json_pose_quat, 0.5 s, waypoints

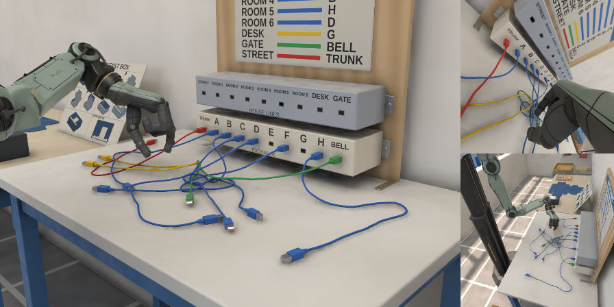R 497 -110 78, -24 -34 -91, 52 -84 18, 15, tips 19 32 149, 20 80 150, 8 52 89, -14 48 80. Base. Camera -422 -690 366, 88 38 -27, 39 -92 -2
{"arm": {"position": [0.497, -0.110, 0.078], "rotation": [0.136, 0.945, 0.251, -0.163], "gripper": 0.015, "thumb": [0.019, 0.032, 0.149], "index": [0.020, 0.080, 0.150], "middle": [0.008, 0.052, 0.089], "ring": [-0.014, 0.048, 0.080]}, "base": [0.000, 0.000, 0.000]}

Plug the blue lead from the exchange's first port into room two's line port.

{"arm": {"position": [0.430, -0.059, 0.051], "rotation": [0.233, 0.803, 0.419, -0.353], "gripper": 0.014, "middle": [0.008, 0.052, 0.090]}}
